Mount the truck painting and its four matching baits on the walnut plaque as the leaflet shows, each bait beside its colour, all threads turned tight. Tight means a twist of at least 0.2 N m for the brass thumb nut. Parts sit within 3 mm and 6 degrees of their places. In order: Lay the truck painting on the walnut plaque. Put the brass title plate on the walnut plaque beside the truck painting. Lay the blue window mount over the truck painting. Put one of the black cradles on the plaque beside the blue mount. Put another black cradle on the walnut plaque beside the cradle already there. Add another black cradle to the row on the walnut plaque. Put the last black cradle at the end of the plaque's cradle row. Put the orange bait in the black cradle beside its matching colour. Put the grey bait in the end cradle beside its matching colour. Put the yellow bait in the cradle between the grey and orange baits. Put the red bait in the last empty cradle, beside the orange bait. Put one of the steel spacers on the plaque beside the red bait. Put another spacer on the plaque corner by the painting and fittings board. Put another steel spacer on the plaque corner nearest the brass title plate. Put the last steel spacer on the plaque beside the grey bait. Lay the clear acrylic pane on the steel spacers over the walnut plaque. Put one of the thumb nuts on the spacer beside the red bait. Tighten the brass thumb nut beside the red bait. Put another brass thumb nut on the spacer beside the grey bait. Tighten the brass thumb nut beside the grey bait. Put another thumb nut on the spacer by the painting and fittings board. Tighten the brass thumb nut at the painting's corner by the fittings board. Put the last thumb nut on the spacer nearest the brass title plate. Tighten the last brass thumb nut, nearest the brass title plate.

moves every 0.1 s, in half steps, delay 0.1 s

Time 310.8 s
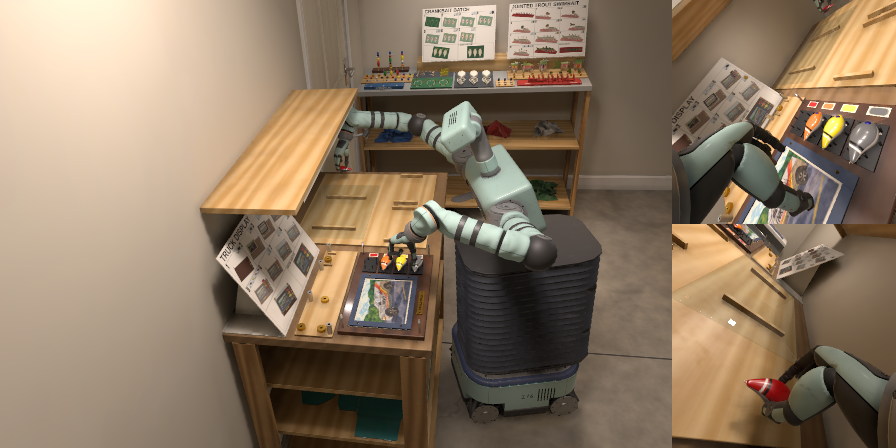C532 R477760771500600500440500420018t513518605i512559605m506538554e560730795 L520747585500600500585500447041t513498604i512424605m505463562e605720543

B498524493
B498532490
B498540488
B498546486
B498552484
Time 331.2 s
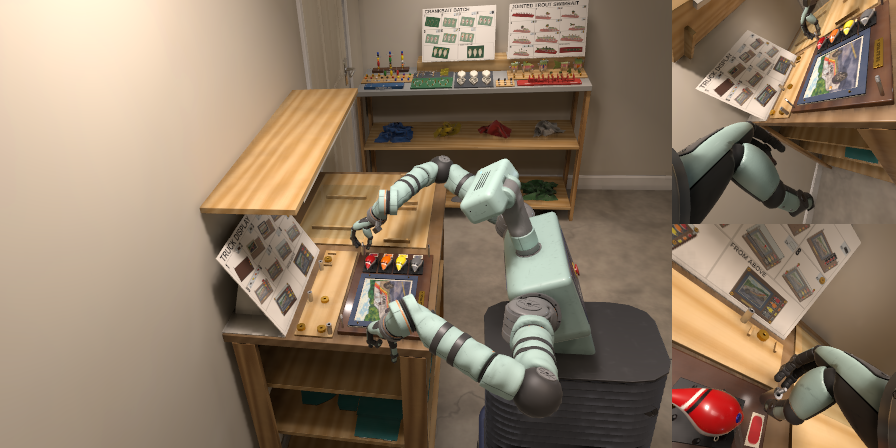C532 R492760629500600500415500553023t513522604i520557605m505557605e563720672 L500747495500600500569500428041t513498604i512424605m505463562e572719434

R502488501
hold
hold
R504496501
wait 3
R494482498
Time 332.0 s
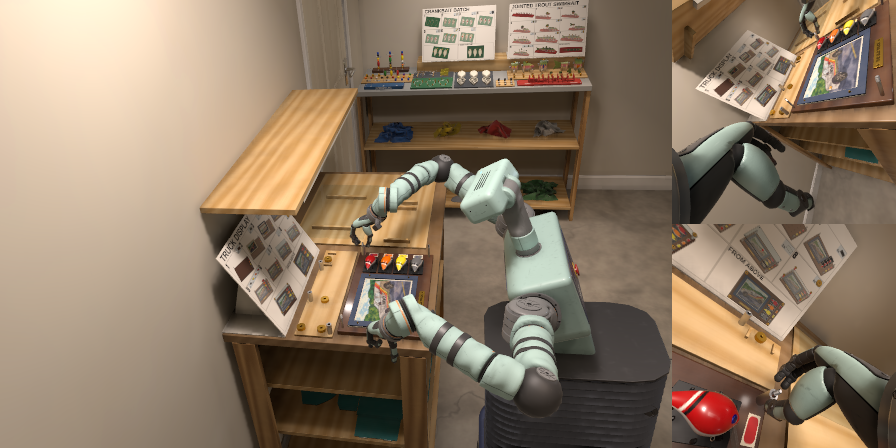C532 R492759629500600500415500553023t513521604i520557605m506557605e563719672 L500747495500600500569500428041t513498604i512424605m505463562e572719434

R481466493
R457464484
R433472473
R418484466
R412496465
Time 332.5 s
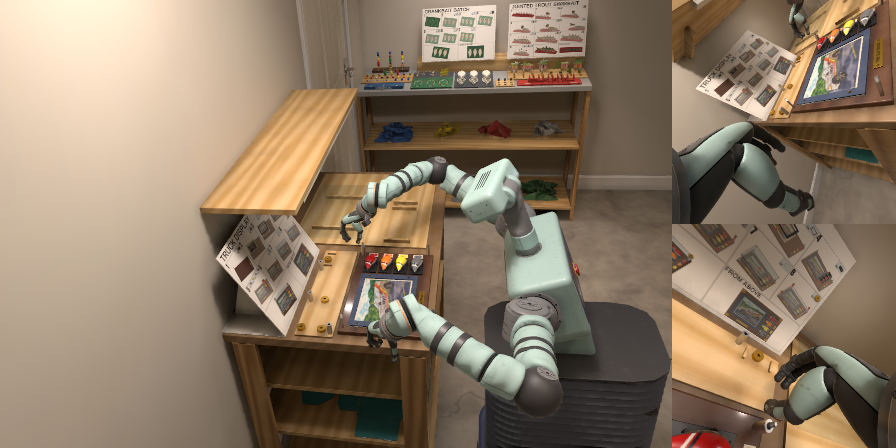C532 R480752624501600500415501553023t513521604i520557605m506557605e553718660 L500747495500600500569500428041t513498604i512424605m505463562e572719434

R419506469
R432512475
R448518479
R463524485
R479526492
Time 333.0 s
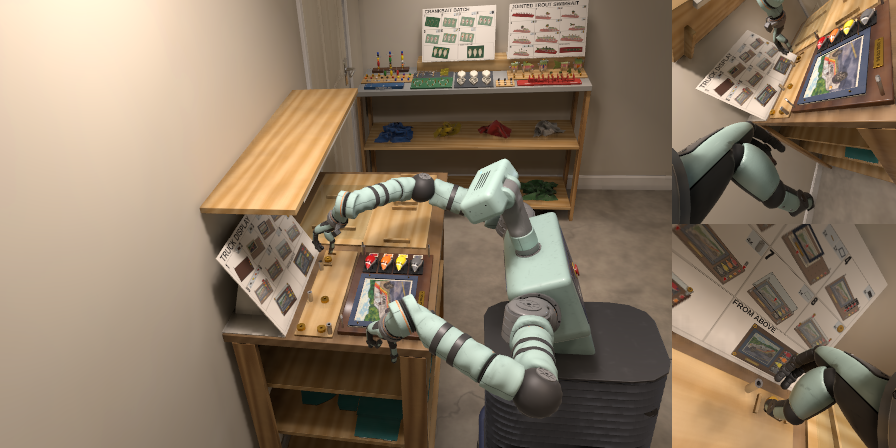C532 R461755616501600500415501553023t513521604i520557605m506557605e543723644 L500747495500600500569500428041t513498604i512424605m505463562e572719434

R492522498
R499512502
hold
hold
hold
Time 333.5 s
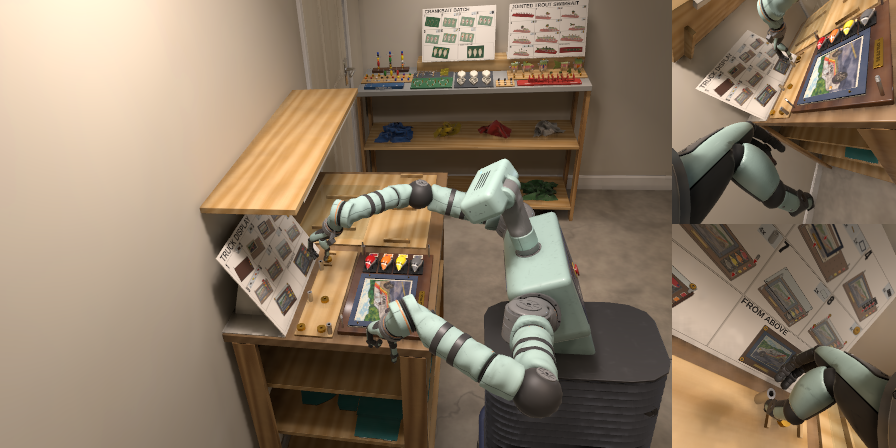C532 R458760616500600500415500553023t513521604i520557605m506557605e542725643 L500747495500600500569500428041t513498604i512424605m505463562e572719434

hold
R502510501
R500524500
R500524500
R504520501
hold
